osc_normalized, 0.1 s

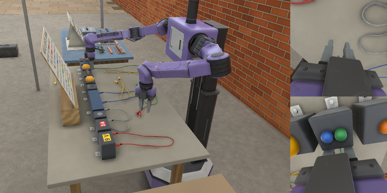R 601 -411 848, 0 0 -100, 2 -100 0, 27. L 402 313 894, 0 1 -100, 82 -57 -1, 30. Base. Camera 744 1380 1569, -27 -84 -47, -96 28 5

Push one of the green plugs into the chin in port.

[-0.087, 0.020, 0.085, 0.000, 0.000, 0.000, 0.42, 0.014, -0.079, -0.020, 0.000, 0.000, 0.076, 0.37, 0.000, 0.000, 0.000]
